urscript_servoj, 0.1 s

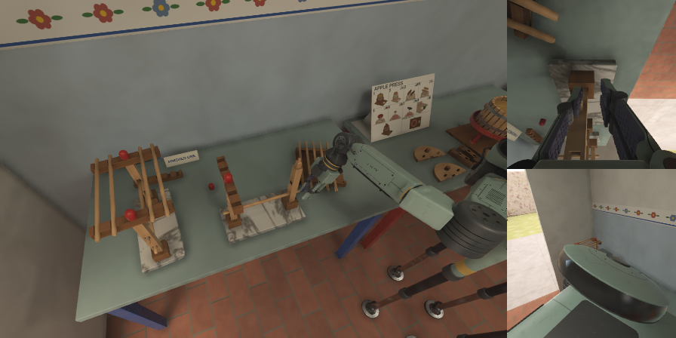R joints -92 106 94 113 102 80 88, 636 357 858, 16 39 -91, -93 37 0, 27. Torso joints 620. Base. Camera 396 844 1590, 48 -43 -76, -66 -75 0
servoj([-1.6024, 1.8431, 1.6401, 1.9744, 1.7870, 1.4006, 1.5295])
rq_move(198)
set_torso([0.620])
set_base([0.000, 0.000, 0.0000])

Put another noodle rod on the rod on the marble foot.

servoj([-1.6088, 1.8605, 1.6191, 2.0044, 1.7691, 1.4156, 1.5085])
set_base([0.000, 0.000, 0.0001])
